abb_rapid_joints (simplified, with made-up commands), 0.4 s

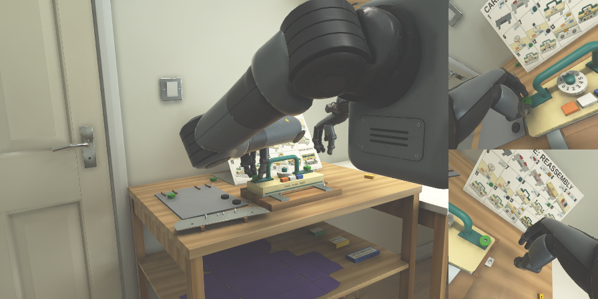R joints 28 60 -29 104 42 -68 41, 636 -322 123, -1 -1 -100, 100 -6 -1, 28, tips 16 24 124, 26 69 125, 6 69 124, -13 40 67. L joints 57 23 -66 87 24 -80 78, 634 -33 82, 2 1 -100, -100 -8 -2, 17, tips 19 -31 123, 25 -66 124, 6 -63 123, -13 -41 61. Torso joints 678. Base. Camera -252 546 356, 87 -46 -18, -47 -88 -4
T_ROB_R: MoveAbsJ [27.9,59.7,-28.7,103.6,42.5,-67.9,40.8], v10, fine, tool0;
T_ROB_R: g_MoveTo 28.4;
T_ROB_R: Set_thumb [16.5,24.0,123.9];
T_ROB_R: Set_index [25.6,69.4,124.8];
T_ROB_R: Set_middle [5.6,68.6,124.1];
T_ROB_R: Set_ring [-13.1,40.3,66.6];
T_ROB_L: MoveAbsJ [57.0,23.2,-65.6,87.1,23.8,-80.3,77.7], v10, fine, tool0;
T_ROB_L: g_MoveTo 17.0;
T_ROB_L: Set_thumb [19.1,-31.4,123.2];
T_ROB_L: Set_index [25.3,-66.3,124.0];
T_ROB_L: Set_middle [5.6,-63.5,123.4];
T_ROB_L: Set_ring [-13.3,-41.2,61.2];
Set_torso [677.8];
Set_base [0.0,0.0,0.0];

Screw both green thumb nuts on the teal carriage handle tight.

T_ROB_R: MoveAbsJ [28.0,59.7,-28.7,103.3,42.6,-67.8,40.6], v10, fine, tool0;
T_ROB_R: Set_thumb [16.6,24.1,123.9];
T_ROB_R: Set_index [25.5,69.9,125.3];
T_ROB_R: Set_middle [5.6,69.1,124.3];
T_ROB_R: Set_ring [-13.3,40.3,66.7];
T_ROB_L: MoveAbsJ [57.1,26.7,-66.5,89.2,27.3,-72.9,69.2], v40, fine, tool0;
T_ROB_L: g_MoveTo 1.2;
T_ROB_L: Set_thumb [16.0,-42.2,120.3];
T_ROB_L: Set_index [25.3,-60.4,122.7];
T_ROB_L: Set_middle [5.6,-59.4,122.4];
T_ROB_L: Set_ring [-13.4,-41.1,60.7];
